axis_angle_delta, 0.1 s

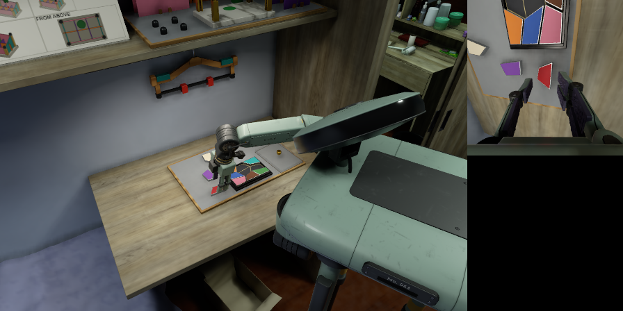R 594 -129 75, 25 -9 -96, -86 43 -27, 46. Base. Camera 41 593 943, 43 -64 -63, -84 -54 -2

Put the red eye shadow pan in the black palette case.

position: 1.2 -0.5 -1.6; rotation: 0.37 0.90 -0.20 11.7
base: 0.0 0.0 0.0
